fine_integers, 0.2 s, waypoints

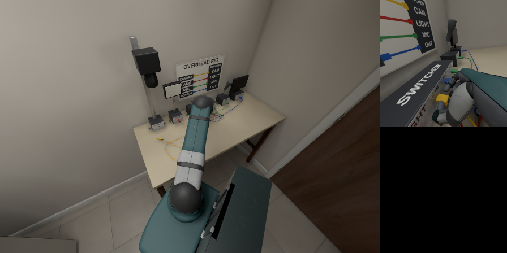R 343 -695 902, 70 -36 -62, -45 -89 0, 15, tips 17 26 107, 17 68 108, 6 44 73. Base. Head -59 47. Camera -18 104 1629, 36 -59 -73, -86 -52 0
34328,-69524,90207,25830,-6220,12586,1528,1679,2592,10665,1706,6814,10785,624,4425,7282,0,0,0,-10270,8138

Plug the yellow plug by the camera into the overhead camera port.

33003,-68700,91952,25805,-6328,12490,1475,1682,2585,10678,1721,6845,10822,624,4333,7433,-1,0,0,-10267,8138
